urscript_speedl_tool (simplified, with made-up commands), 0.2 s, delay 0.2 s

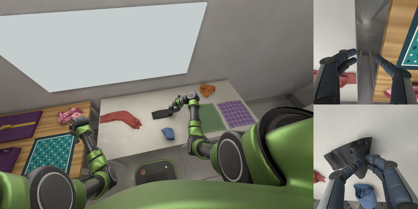R 148 836 481, -21 98 2, 97 22 -10, 3, tips 0 -14 146, 12 6 147, -12 6 148. L -523 818 244, 0 100 0, -99 0 -15, 42, tips 0 30 145, 12 -29 147, -12 -29 147. Base. Head -11 57. Camera 1701, 0 84 54, 100 0 0

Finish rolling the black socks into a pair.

right: speedl(in_tool([0.011, -0.052, -0.007, -0.58, -0.01, -0.27]), a=5)
right: rq_move(255)
right: set_thumb([0.000, 0.000, 0.000])
right: set_index([0.000, 0.000, 0.000])
right: set_middle([0.000, 0.000, 0.000])
left: speedl(in_tool([0.000, 0.000, 0.000, 0.00, 0.00, 0.00]), a=5)
left: rq_move(169)
left: set_thumb([0.000, 0.000, 0.000])
left: set_index([0.000, 0.000, 0.000])
left: set_middle([0.000, 0.000, 0.000])
set_base([0.000, 0.000, 0.00])
set_head([0.00, 0.00])
